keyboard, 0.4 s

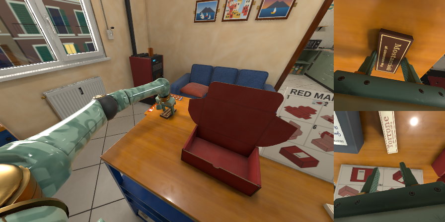R 496 290 67, 12 95 29, -97 6 22, 49. L 10 421 601, 18 95 25, -83 1 56, 57. Base. Head 31 35. Camera 438, 0 57 82, 100 0 0

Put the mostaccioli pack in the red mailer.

L> a1 r1 s2 x6
